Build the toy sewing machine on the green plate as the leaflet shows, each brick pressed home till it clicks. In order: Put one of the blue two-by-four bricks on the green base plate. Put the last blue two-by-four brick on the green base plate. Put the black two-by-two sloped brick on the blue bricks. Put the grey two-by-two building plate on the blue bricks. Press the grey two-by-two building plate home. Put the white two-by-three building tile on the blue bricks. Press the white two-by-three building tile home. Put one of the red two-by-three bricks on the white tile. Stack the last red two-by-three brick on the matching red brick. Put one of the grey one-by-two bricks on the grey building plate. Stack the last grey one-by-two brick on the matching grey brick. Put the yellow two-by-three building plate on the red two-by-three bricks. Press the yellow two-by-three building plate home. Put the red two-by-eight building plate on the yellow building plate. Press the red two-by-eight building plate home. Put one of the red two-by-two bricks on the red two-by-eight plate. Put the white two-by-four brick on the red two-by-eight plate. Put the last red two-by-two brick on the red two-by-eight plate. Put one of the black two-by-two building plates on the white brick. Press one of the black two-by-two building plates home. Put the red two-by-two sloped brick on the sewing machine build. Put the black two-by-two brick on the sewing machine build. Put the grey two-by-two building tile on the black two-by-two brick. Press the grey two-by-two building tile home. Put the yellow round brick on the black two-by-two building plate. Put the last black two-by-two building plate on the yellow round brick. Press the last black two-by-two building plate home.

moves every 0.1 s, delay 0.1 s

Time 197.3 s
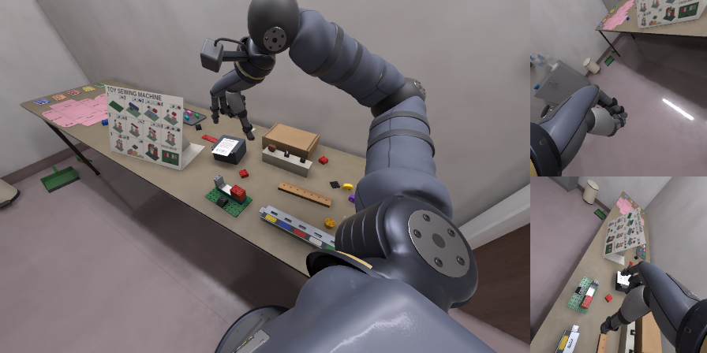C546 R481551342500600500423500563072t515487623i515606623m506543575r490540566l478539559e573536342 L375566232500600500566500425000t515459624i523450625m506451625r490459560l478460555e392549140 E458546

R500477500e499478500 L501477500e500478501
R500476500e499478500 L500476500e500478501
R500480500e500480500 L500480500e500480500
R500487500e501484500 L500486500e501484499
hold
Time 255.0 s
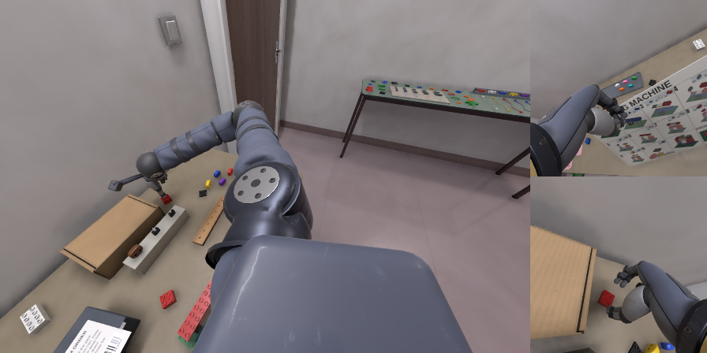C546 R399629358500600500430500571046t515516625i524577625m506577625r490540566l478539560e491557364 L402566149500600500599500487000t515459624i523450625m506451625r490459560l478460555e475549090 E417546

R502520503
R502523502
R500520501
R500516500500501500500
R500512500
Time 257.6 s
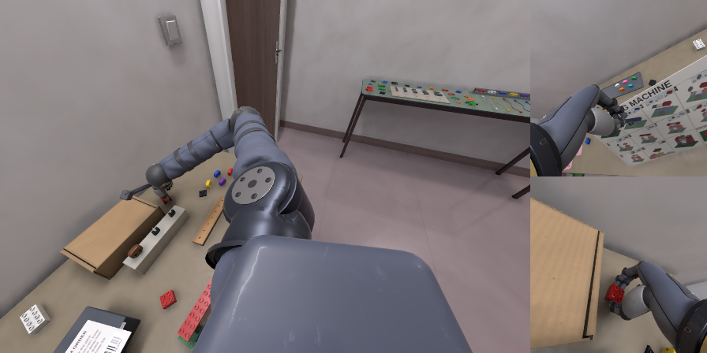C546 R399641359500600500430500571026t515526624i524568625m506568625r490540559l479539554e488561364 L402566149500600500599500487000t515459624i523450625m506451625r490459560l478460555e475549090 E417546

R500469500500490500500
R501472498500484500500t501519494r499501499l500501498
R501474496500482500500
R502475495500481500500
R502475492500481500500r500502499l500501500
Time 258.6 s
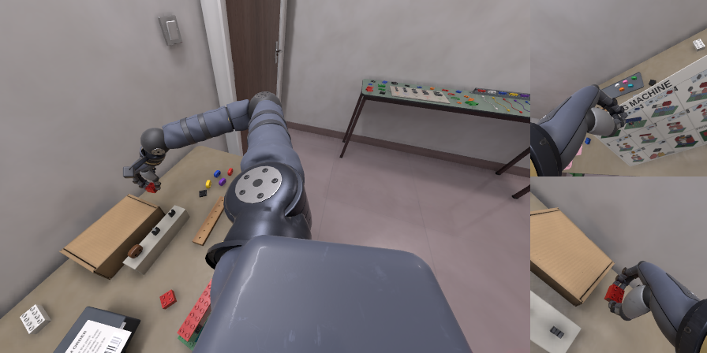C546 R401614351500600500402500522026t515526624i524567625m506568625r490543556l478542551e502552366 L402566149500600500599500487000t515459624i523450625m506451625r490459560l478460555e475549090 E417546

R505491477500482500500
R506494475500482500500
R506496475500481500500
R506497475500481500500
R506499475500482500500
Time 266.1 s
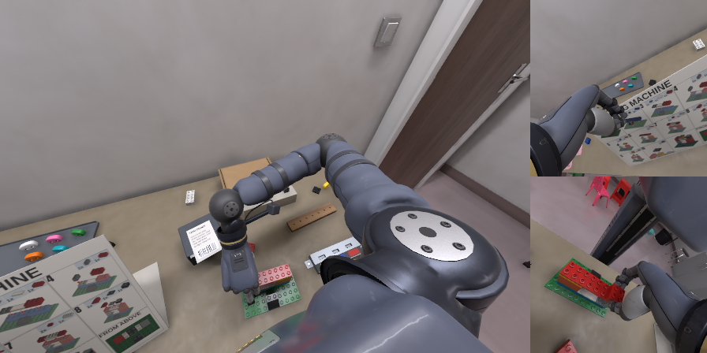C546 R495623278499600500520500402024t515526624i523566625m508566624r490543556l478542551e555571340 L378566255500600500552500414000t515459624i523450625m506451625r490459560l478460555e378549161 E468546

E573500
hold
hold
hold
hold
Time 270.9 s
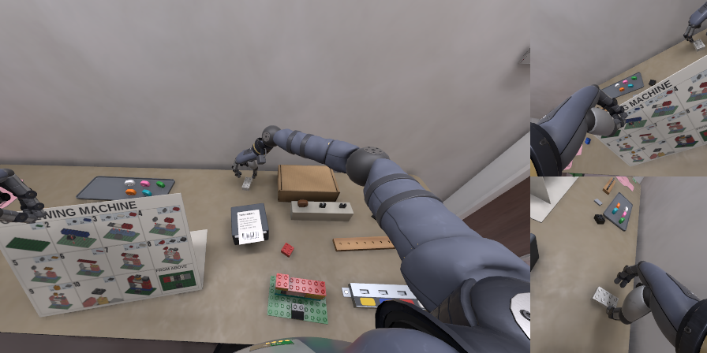C546 R482629379500600500402500520046t515516624i524577625m506577625r490540566l478539560e563567324 L394566292500600500522500402000t515459624i523450625m506451625r490459560l478460555e363549203 E487546

hold
hold
R500510501
R500521502
R500524501
R501520501
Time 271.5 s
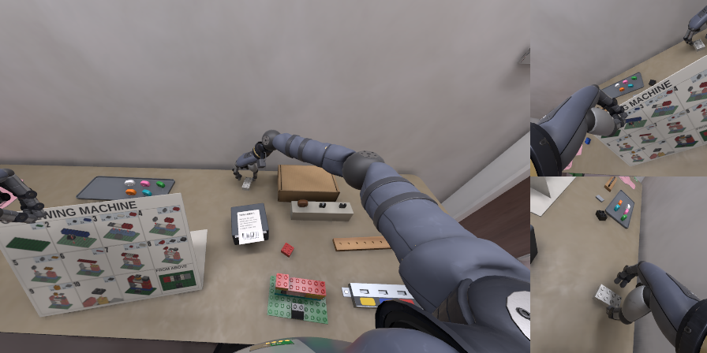C546 R482635380500600500402500520046t515516624i524577625m506577625r490540566l478539560e561570323 L394566292500600500522500402000t515459624i523450625m506451625r490459560l478460555e363549203 E487546

R501515500
R500511500
R500506500
hold
hold
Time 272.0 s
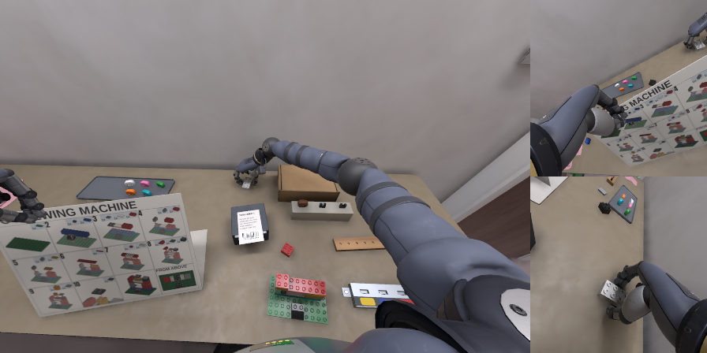C546 R482641380500600500402500520046t515516624i524577625m506577625r490540566l478539560e559574322 L394566292500600500522500402000t515459624i523450625m506451625r490459560l478460555e363549203 E487546

Rt500504500i500497500m500496500
Rt500505500i500496500
Ri500496500m500495500
Rt500504500i500496500m500495500
Rt500503500i500496500m500495500
Rt500503500i500496500m500495500
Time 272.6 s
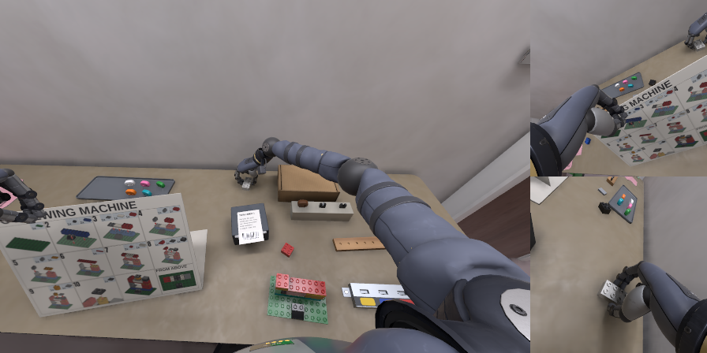C546 R482641380500600500402500520034t515521624i524572625m506570625r490540566l478539560e559574322 L394566292500600500522500402000t515459624i523450625m506451625r490459560l478460555e363549203 E487546

Rt500503500i500496500m500495500
Rt500504500i500496500m500495500
Rt500499500i500496500m500501500
Rt500501500i500501500m500499500
Rt500509498i500498499m500496498r500500499l501500499
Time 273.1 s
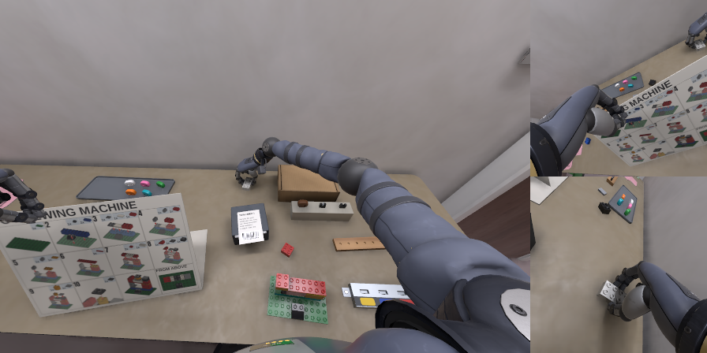C546 R482641380500600500402500520030t515522624i524567625m506567626r490540566l478539560e559574322 L394566292500600500522500402000t515459624i523450625m506451625r490459560l478460555e363549203 E487546

Rt501517496i499494498m500492497r500500497l501500497
Rt501521494i499491497m500490496
Rt501519495i499491498r500500497l501500497
R500500500m499490496r500500497
Rr500500497l500500498
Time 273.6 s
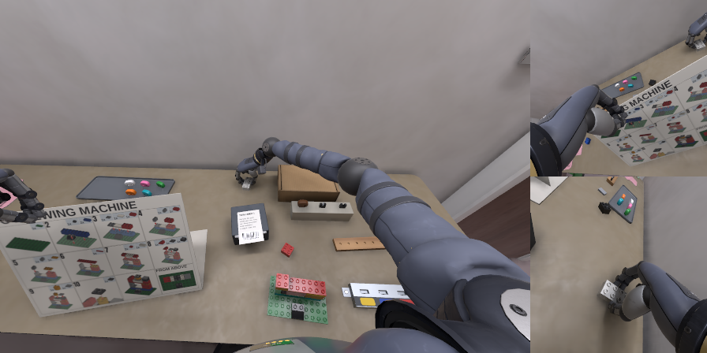C546 R482641380500600500402500520026t515525624i524566625m507566625r490540562l479539556e559574322 L394566292500600500522500402000t515459624i523450625m506451625r490459560l478460555e363549203 E487546

Rt502519495r500500497l500500498
R500497500
R500485499500502500500r500501497l500501498
R500470498500504500500e513480505
R499462489500509500500e523471505
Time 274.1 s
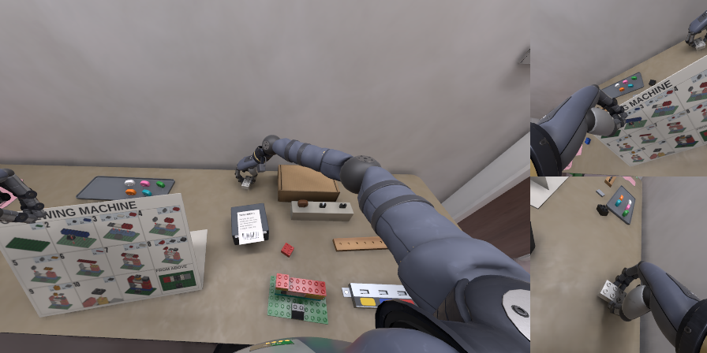C546 R482639380500600500402500521026t515525624i524566625m506566625r490540559l479540553e560573322 L394566292500600500522500402000t515459624i523450625m506451625r490459560l478460555e363549203 E487546

R499461477500514500500m500490497r500501499l500501498
R498466466500517500500
R498472461499518500500
R497477457499518500500r499501499
R496480455499518500500
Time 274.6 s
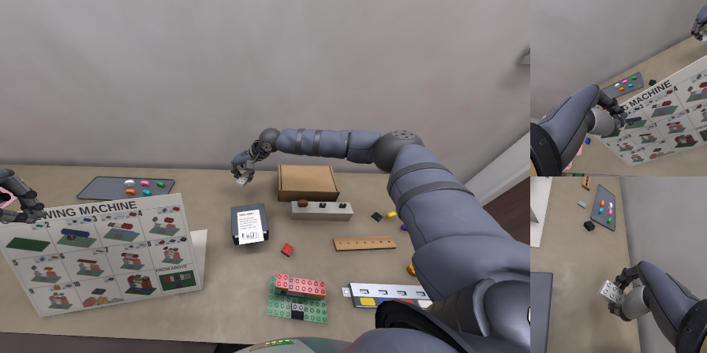C546 R481619364500600501412500548026t516525624i524566625m506566625r490541557l478541551e574557324 L394566292500600500522500402000t515459624i523450625m506451625r490459560l478460555e363549203 E487546

R496482454499518501500
R497483454499518500500
R496483454499517500500
R496483454499517500500e488491504
R496483454499518500500e482491505
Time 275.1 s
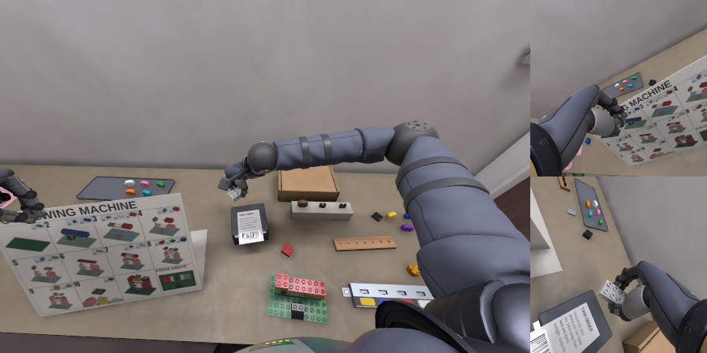C546 R479609339500600500433500574026t516525624i524566625m506566625r490542556l478541551e577551323 L394566292500600500522500402000t515459624i523450625m506451625r490459560l478460555e363549203 E487546

R496483454500518500500e475492506
R496484455500517499500e468491506 Le500499498
R497484457499516499500e463490504
R497487463499513499500
R497490471499509499500
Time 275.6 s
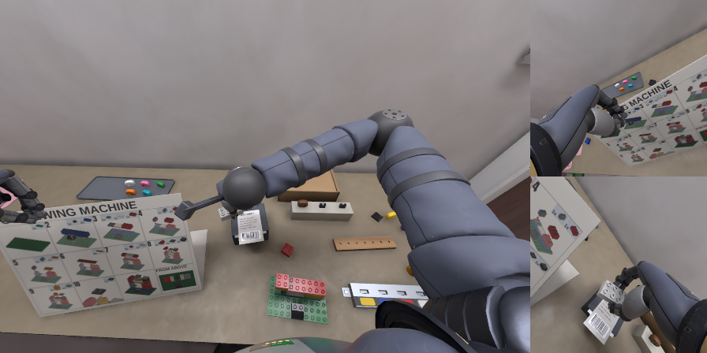C546 R477601318499600501457499590026t516525624i524566625m506566625r490542556l478541551e563546326 L394566292500600500522500402000t515459624i523450625m506451625r490459560l478460555e363550203 E487546

R499494483499505499500
R500498494
hold
hold
B500500499
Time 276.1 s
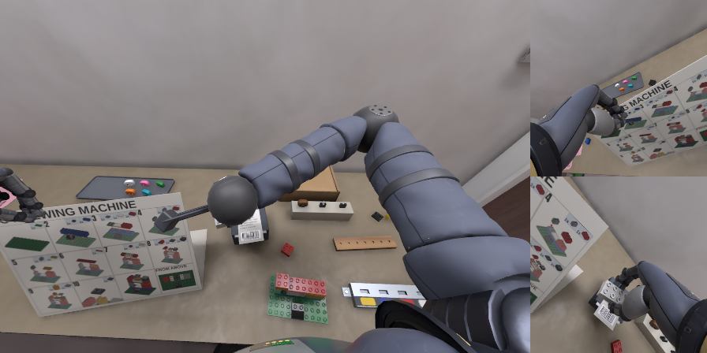C546 R476597309500600500465500594026t516525624i524566625m506566625r490542556l478541551e555544326 L394565292500600500522500402000t515459624i523450625m506451625r490459560l478460555e363549203 E487546

B496500492
B489500478
R502500499 B481501463
L503498499 B475501450
B470502440
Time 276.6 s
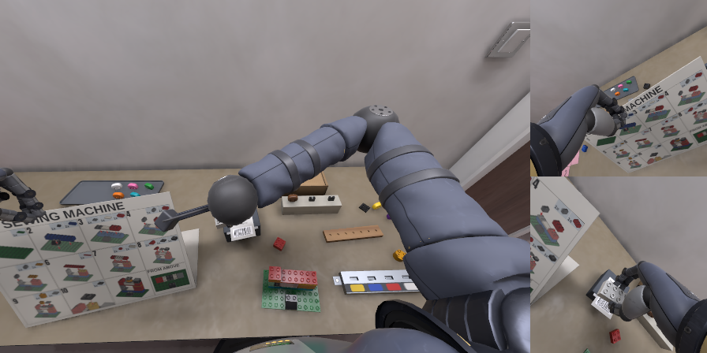C546 R477597309501600500465500594026t516525624i524566625m506566625r490542556l478541551e556544326 L394566292500600500522500402000t515459624i523450625m506451625r490459560l478460555e364549202 E487546

B466502433
B464502430
B464502430
B466502432
B470502440
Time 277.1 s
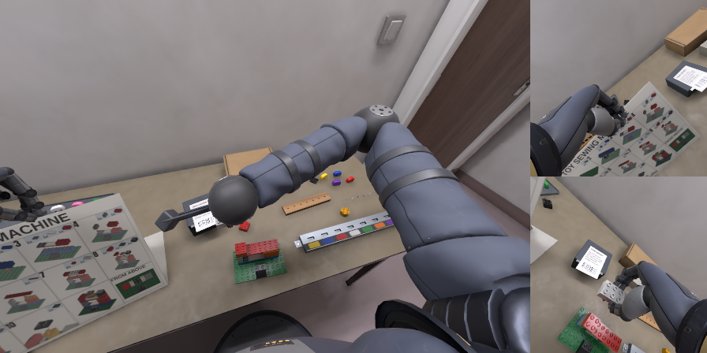C546 R477597310500600500465500594026t516525624i524566625m506566625r490542556l478541551e552544330 L394565292500600500522500402000t515459624i523450625m506451625r490459560l478460555e363549202 E487546

R500500501 B475501450
B481501463
B488501477
R498500500 L499501500
L498501500
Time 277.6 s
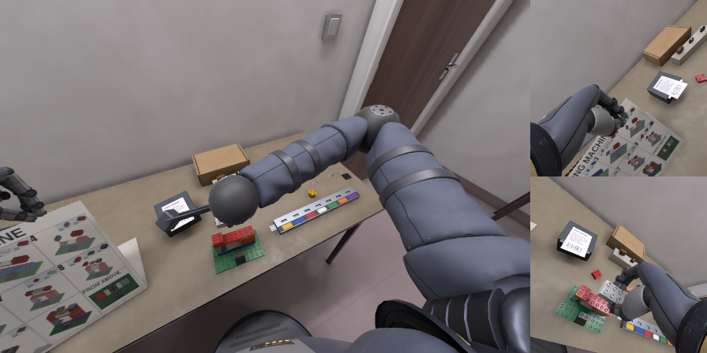C546 R477597310500600500465500594026t516525624i524566625m506566625r490542556l478541551e555544327 L394565292500600500522500402000t515459624i523450625m506451625r490459560l478460555e363549204 E487546

hold
hold
hold
hold
hold
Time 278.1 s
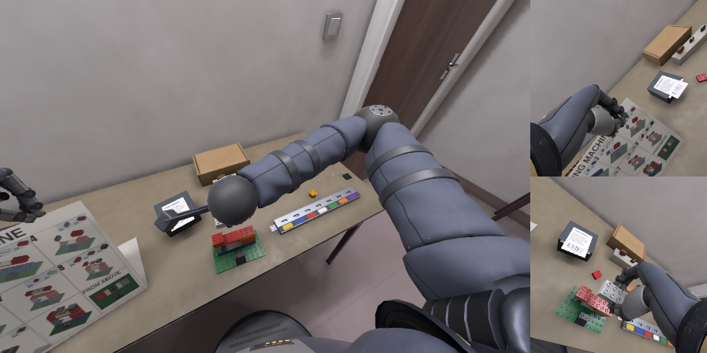C546 R476597309500600500465500594026t516525624i524566625m506566625r490542556l478541551e555544326 L394565292500600500522500402000t515459624i523450625m506451625r490459560l478460555e363549203 E487546

R500502500 B500500500
R500513500
R500525500
R501531500
R501531500500501501500
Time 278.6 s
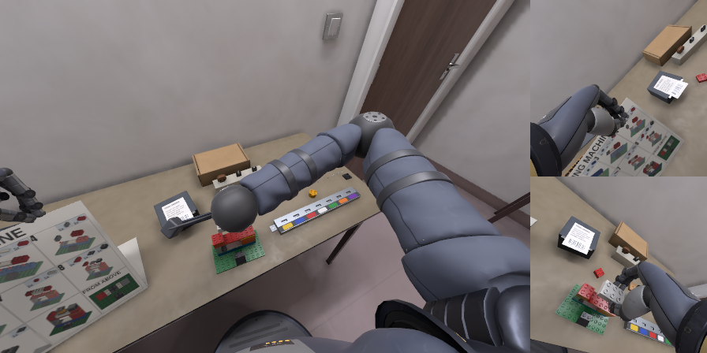C546 R476605309500600500465500594026t516525624i524566625m506566625r490542556l478541551e555547326 L394565292500600500522500402000t515459624i523450625m506451625r490459560l478460555e363549203 E487546

R500525500
R500517500e498508499
R500508499
R500502499
hold
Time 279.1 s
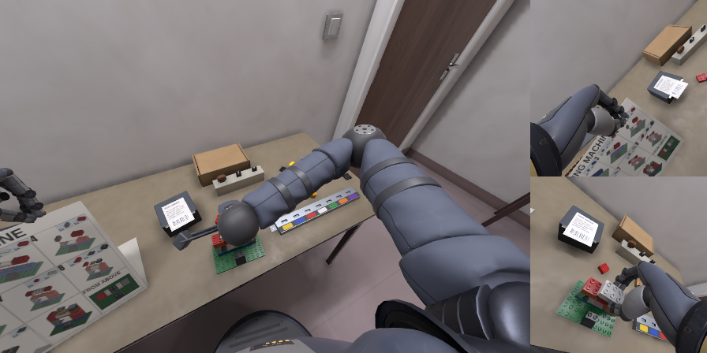C546 R476615309500600500466500594026t516525624i524566625m506566625r490542556l478541551e555554326 L394566292500600500522500402000t515459624i523450625m506451625r490459560l478460555e363549203 E487546

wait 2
R502500502501498500500
R504501503501496500500
R503506502501497500500
R500511501
R499514500
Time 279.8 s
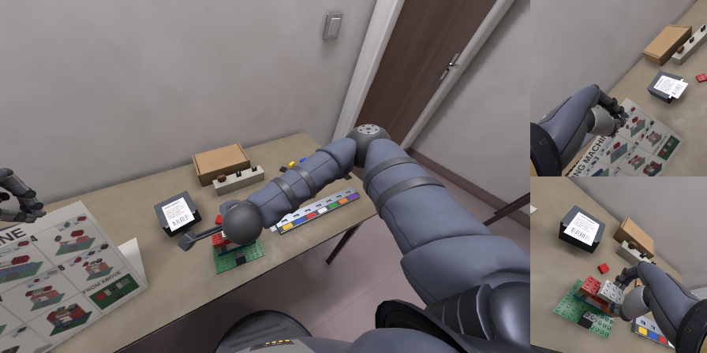C546 R477616310500600501462499593026t516525624i524566625m506566625r490542556l478541551e557555326 L394566292500600500522500402000t515459624i523450625m506451625r490459560l478460555e363549203 E487546

R499513500
R500509500
R501505500
R501503500
hold
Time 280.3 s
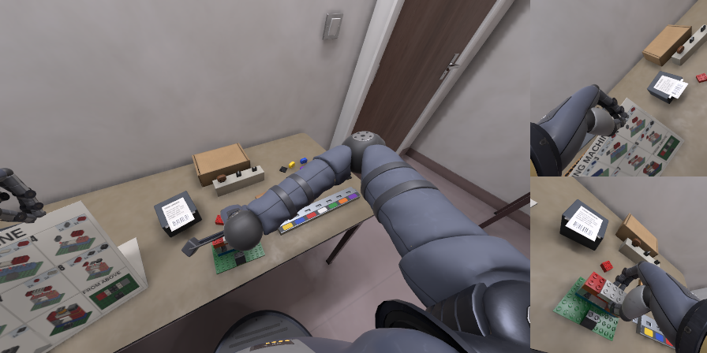C546 R477621310500600501462499592026t516525624i524566625m506566625r490542556l478541551e556558326 L394566292500600500522500402000t515459624i523450625m506451625r490459560l478460555e363549203 E487546

hold
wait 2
R500505500t503529490i498486496m499485493r500501500l500500501
R500507500t504539483i497481493m499480490
R501509500t504540482i498481493
R501511500t505541482i498480493m499479491
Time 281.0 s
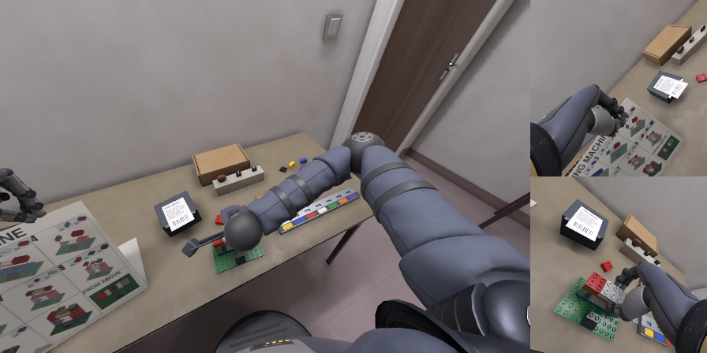C546 R477621310499600502462498592025t515525624i523566625m506565625r490542556l478541551e556559326 L394566292500600500522500402000t515459624i523450625m506451625r490459560l478460555e363549203 E487546

R501513500m498480491l501500499e499503500
R501515500
R501515500
R501517500
hold
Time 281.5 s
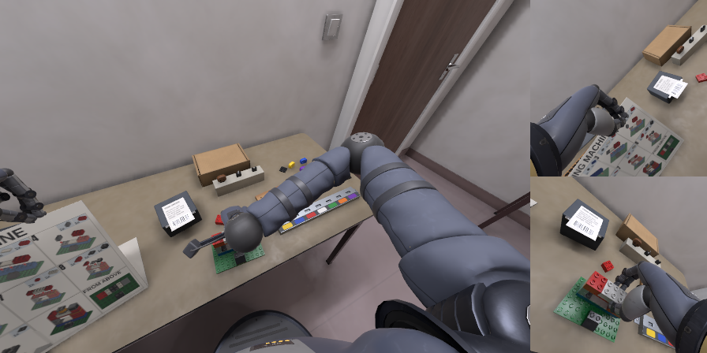C546 R477623311499600502462497592024t515525624i523565625m505565624r490543556l478541551e556559327 L393566292500600500522500402000t515459624i523450625m506451625r490459560l478460555e363549204 E487546

hold
hold
hold
hold
R501507500
R501500500t504533488i498486495m501485495
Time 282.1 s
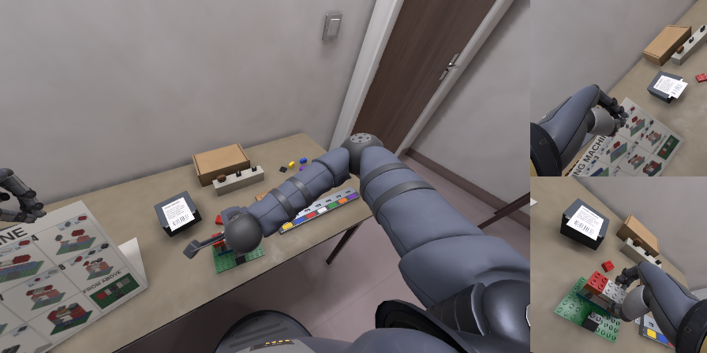C546 R476623311499600502462497592024t515525624i523565625m504564623r490543556l478541551e556559326 L393565292500600500522500402000t515459624i523450625m506451625r490459560l478460555e363549204 E487546

R501500500t501512498i499495499m501495499
Rt500499500i500501500m499500500
Rt500498500i500502500m499502500
Rt500498499i500503500m499503499
R500500500t500497499i500504500m500503499
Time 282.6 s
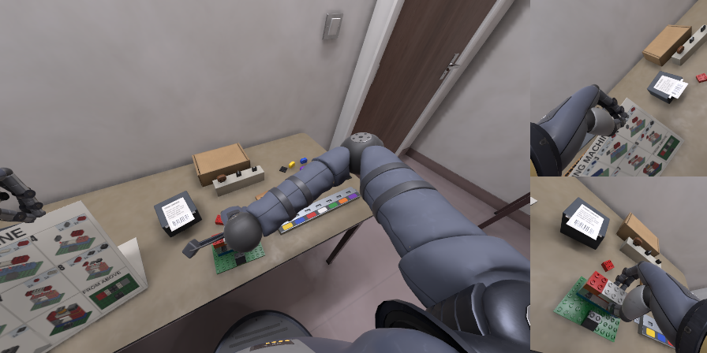C546 R477623310500600501462499592030t515522624i523567625m504567624r490543556l478541551e556559326 L394565292500600500522500402000t515459624i523450625m506451625r490459560l478460555e363549203 E487546

Rt500496500i500506501m501507501r500499502l500500503
Rt500498500m502505501r500498506l500499503
R500497500t500496500i500506500m502507501r500499504l501498506
R500485501500501500500m501505501l500499504
R498472504500503500500t500498501r500500502l500500503e499483502
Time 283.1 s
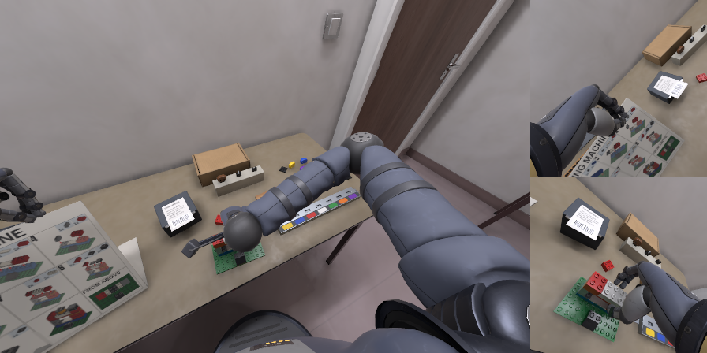C546 R477622310500600501462499592041t515518624i523574626m506574625r490541561l478540554e556559326 L394565292500600500522500402000t515459624i523450625m506451625r490459560l478460555e363549203 E487546

R489469514500508500500l500500502e491481502
R480474525500514500500r500500502e482485501
R474485533499517500500r500500502l500500501e475493499
R472498537499517499500i501501500r500500502l501500501e473501498
R474515534500516500500r500500502e471511496
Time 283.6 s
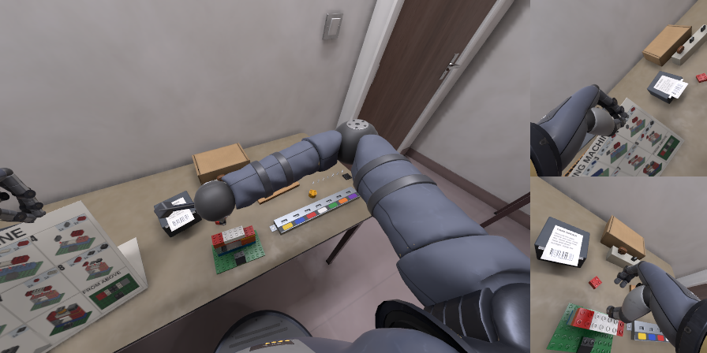C546 R468609322500600500483500599046t515516625i523577625m506577625r490541564l478540558e549551326 L394565292500600500522500402000t515459624i523450625m506451625r490459560l478460555e363549203 E487546

R479529527500516500500e474518495
R487536517500515500500r500499501l500499501e478522494
R493536509501513501500r500499501
R497529504501509501500
R500520501501505500500
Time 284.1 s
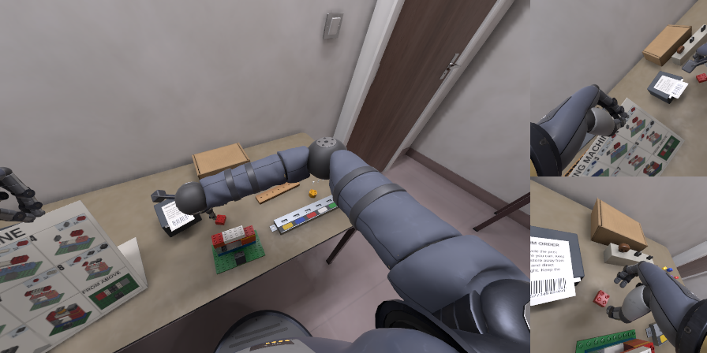C546 R460625333500600500511500599046t515516625i524578625m506577625r490540566l479539560e536560323 L394565292500600500522500402000t515459624i523450625m506451625r490459560l478460555e363549203 E487546

R501511500
R500504500500500500500
R500500500
hold
hold
hold
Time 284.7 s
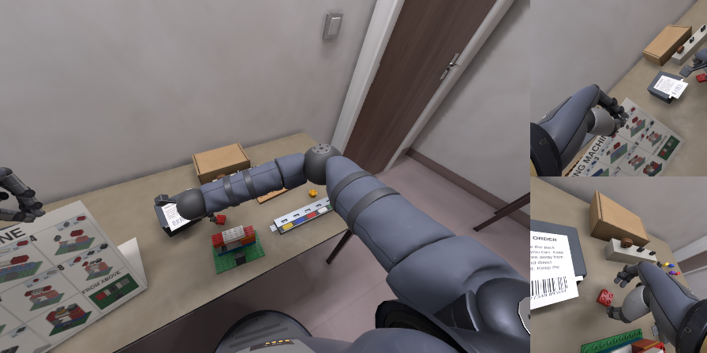C546 R460629333500600500513500599046t515516625i524578625m506577625r490540566l479539560e534564323 L394565292500600500522500402000t515459624i523450625m506451625r490459560l478460555e363549203 E487546

R500510501
R500521502
R500524501
R500520501e498508497
R501516499e498505498
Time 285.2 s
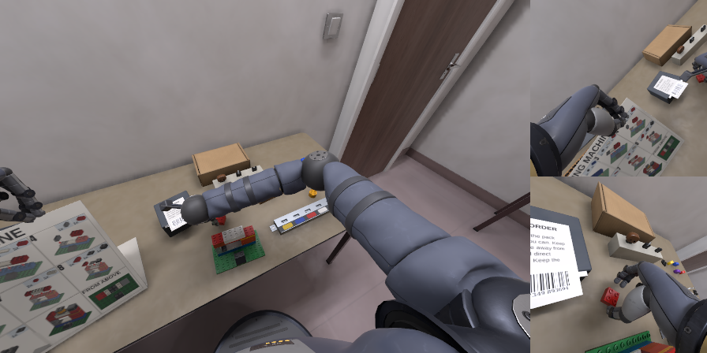C546 R460637334500600500513500599046t515516625i524578625m506577625r490540566l479539560e534568321 L394565292500600500522500402000t515459624i523450625m506451625r490459560l478460555e363549203 E487546

R500511500
R500506500
hold
hold
Rt500505500i500496500m500496500
Rt500506500m500495500
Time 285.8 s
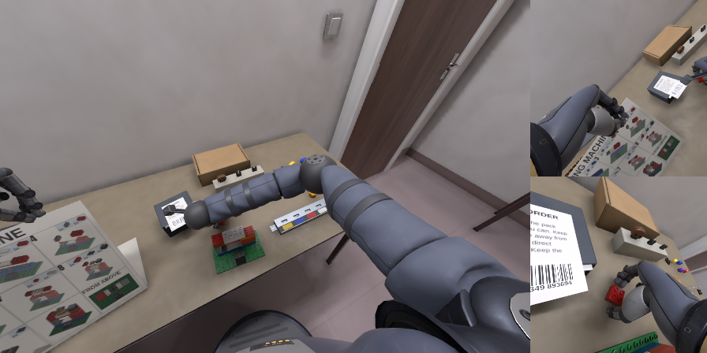C546 R460641334500600500513500599046t515516625i524578625m506577625r490540566l479539560e533570321 L394565292500600500522500402000t515459624i523450625m506451625r490459560l478460555e363549203 E487546

Rt500506500i500495501m500495500
Rt500505500i500496501m500495500
Rt500505500i500495500m500495500
Rt500505500i500492500m500495500
Rt500506500i500493500m500495500
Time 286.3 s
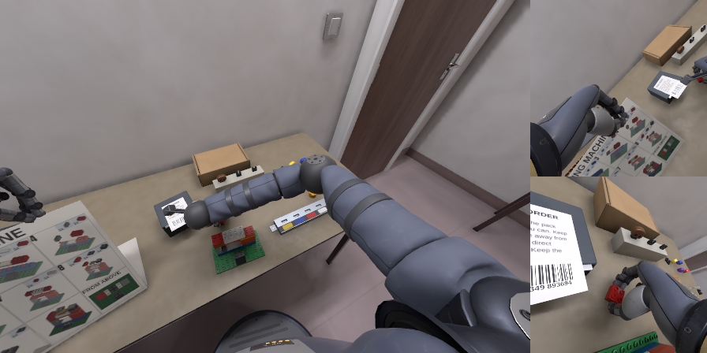C546 R460641334500600500513500599031t515524625i524571626m506569626r490540566l479539560e533570321 L394565292500600500522500402000t515459624i523450625m506451625r490459560l478460555e363549203 E487546

Rt500503499i499498499m500499499
Rt501511497i499496498m500496498r500500499l500501499
Rt502519495i499493498m500493497r500500497l501500497
Rt502522493i499490497m500490496l501501497
Rt502521494i498489497r500500497
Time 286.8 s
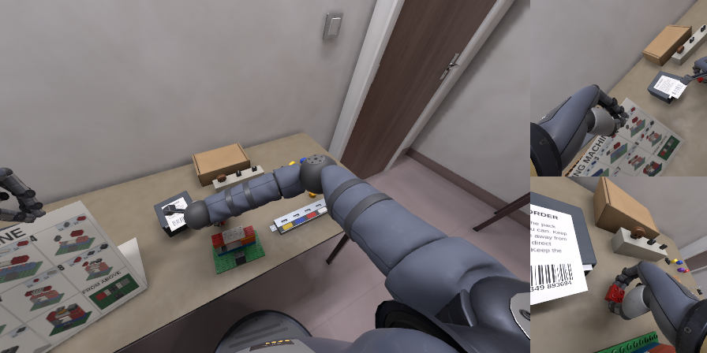C546 R460641334500600500513500599027t515526625i524568626m506568625r490540565l479539559e533570321 L394565292500600500522500402000t515459624i523450625m506451625r490459560l478460555e363549203 E487546

Rm499489496r500500497l501500497
Rl500500498
Rr500500497l500500498
R500497500i499489497m500490497r500501497l500500498
R501485500500499500500
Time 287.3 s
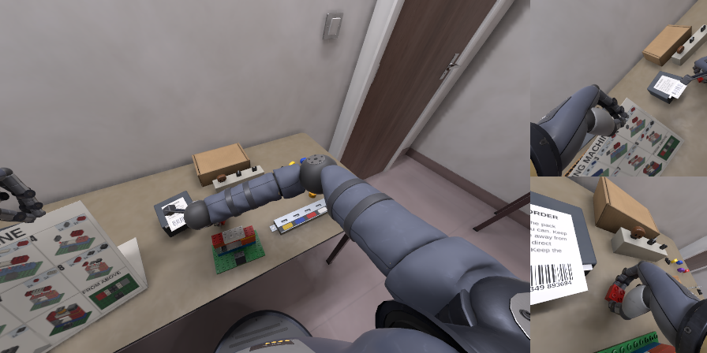C546 R460641334500600500513500599026t515526624i523568625m506567625r490540560l479540555e533570321 L394565292500600500522500402000t515459624i523450625m506451625r490459560l478460555e363549203 E487546

R503470499500497500500r500501498l500501498
R510461494500491500500e518474510
R518459487500486500500
R527464482500485500500r500501499l500501499
R533470477500485500500
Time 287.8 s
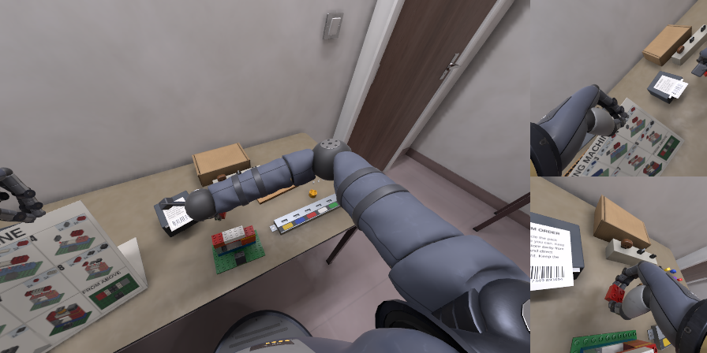C546 R464625331500600500501500600026t515526624i524568625m506568625r490541557l478541552e541560324 L394565292500600500522500402000t515459624i523450625m506451625r490459560l478460555e363549203 E487546

R536476475500484500500
R537480474499484499500t501521494r499501499e541484501
R535485475499486499500e538485499
R531491479499488500500e535489497
R520502487499492500500
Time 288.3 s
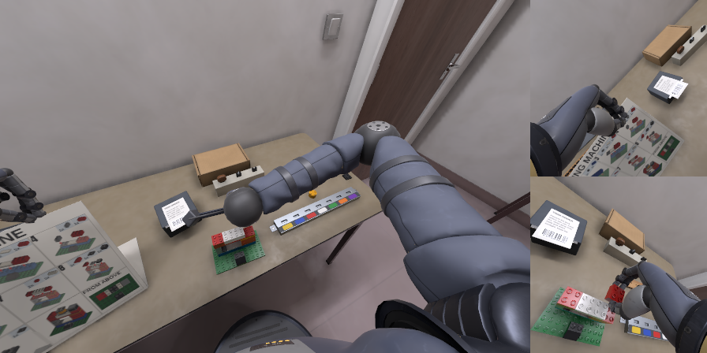C546 R482613317500600500472500596026t515526624i524568625m506568625r490542556l478541551e563552326 L394566292500600500522500402000t515459624i523450625m506451625r490459560l478460555e363549203 E487546

R508510494
R502509499500499499500
hold
R500500500500500500500
hold
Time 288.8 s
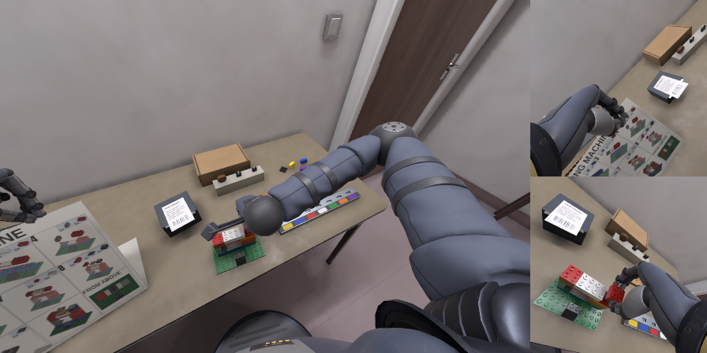C546 R488615314500600500465500594026t514526624i524568625m506568625r490543556l478541551e569552325 L394566292500600500522500402000t515459624i523450625m506451625r490459560l478460555e363549203 E487546

hold
hold
R500502500
R501504499501500499500
R501507499
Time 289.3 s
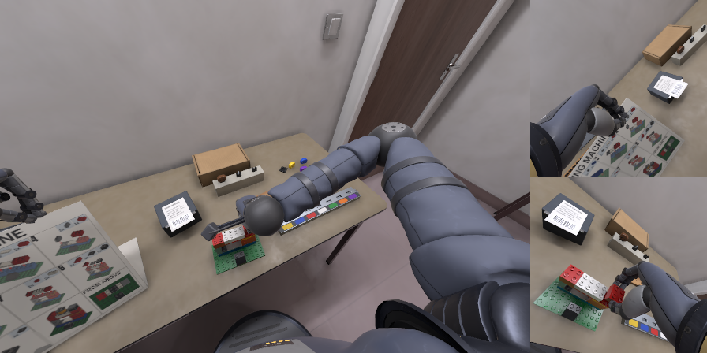C546 R488615314500600500465500594026t514526624i524568625m506568625r490543556l478541551e569553325 L394566292500600500522500402000t515459624i523450625m506451625r490459560l478460555e363549203 E487546

R500510499
R500512500
R500512500
R500508500
R500504500
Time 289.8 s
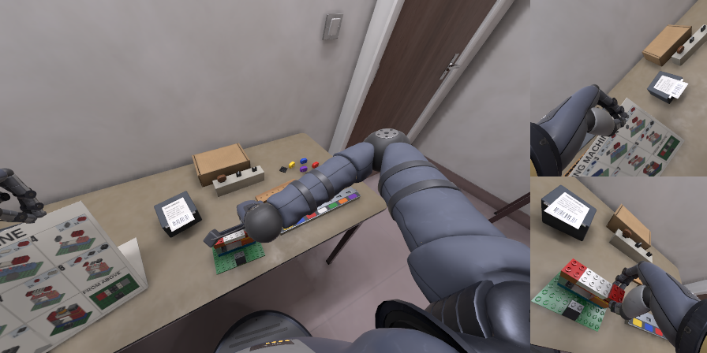C546 R488621314501600501465500594026t514526624i524568625m506568625r490543556l478541551e568556325 L394566292500600500522500402000t515459624i523450625m506451625r490459560l478460555e363549203 E487546

R500502499
R500502499
hold
R500502499500499500500
hold
Rt503521494
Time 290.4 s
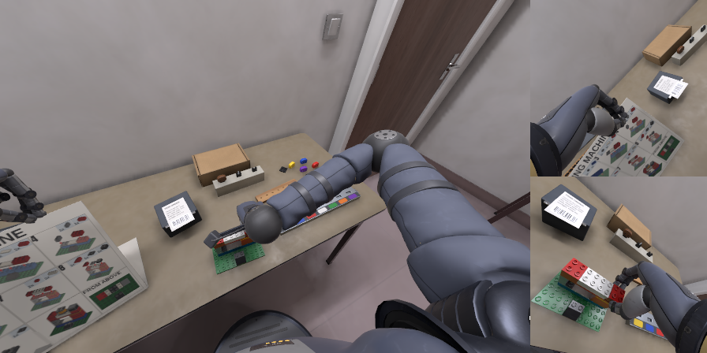C546 R488621314501600501465499594026t514527624i524568625m506568625r490543556l478541551e568557325 L394566292500600500522500402000t515459624i523450625m506451625r490459560l478460555e363549203 E487546

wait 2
R500504500t504531488i498484495m499484493
R500506500t506541481i497479493m499479491
R500508499i497478493m499479491
R501510500t506541480
R501510500i498478492
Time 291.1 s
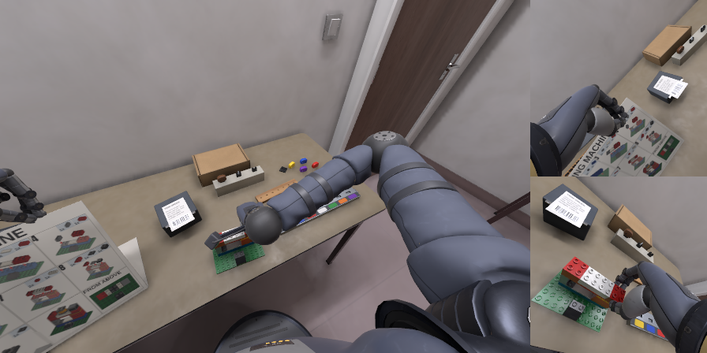C546 R488623314501600502464499593025t514527624i523567625m505567625r490543556l478541551e568558325 L394566292500600500522500402000t515459624i523450625m506451625r490459560l478460555e363549203 E487546

R501511500
R501511500
hold
hold
R500505500e498498501
R500501500t504533487i498484495m501485494
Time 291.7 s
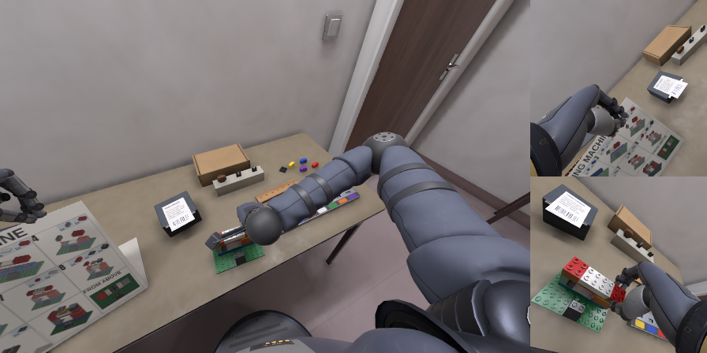C546 R488623314500600502464498593024t514527624i523567625m504567625r490543556l478541551e568558325 L394566292500600500522500402000t515459624i523450625m506451625r490459560l478460555e363550203 E487546

R500501500t501512497i499494498m501494498
Rt500499500i500501500m499500500
Rt500498500i500502500m499502500
Rt500498500i500503500m499503500
Rt500497500i500504500m500504500
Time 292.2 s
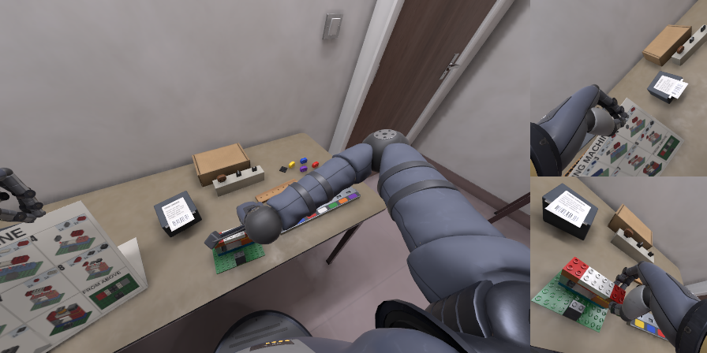C546 R488622314501600501464499593029t514524624i523569625m504569625r490543556l478541551e567557325 L394565292500600500522500402000t515459624i523450625m506451625r490459560l478460555e363549203 E487546

Rt501494500i500506500m501506500r500500503l500499502
Rt501495500i500503500m502503500r500499504l501498505
R500498500t501498500r500498507l500499504
R500490500r500500504
R500481500r500501503l500500502
